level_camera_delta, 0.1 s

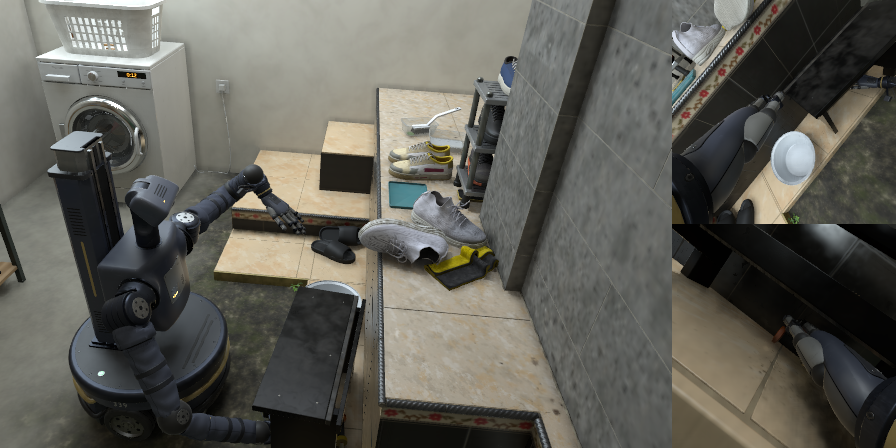R 32 1522 1079, 65 74 14, 73 -67 15, 29, tips 56 104 74, 26 143 97, 5 153 102, -18 145 98, -40 123 85. L -159 995 1540, 1 100 -4, -90 3 43, 29, tips 55 -104 74, 27 -143 97, 4 -153 102, -17 -142 101, -40 -122 85. Base. Camera 1564, 3 53 85, 100 -6 0

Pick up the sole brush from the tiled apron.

R517500502500500500501t499500500i500500500m500500500r500500500l500500500 L500500500500500500499i500501501m500501501r500497496l500500500 B500500500
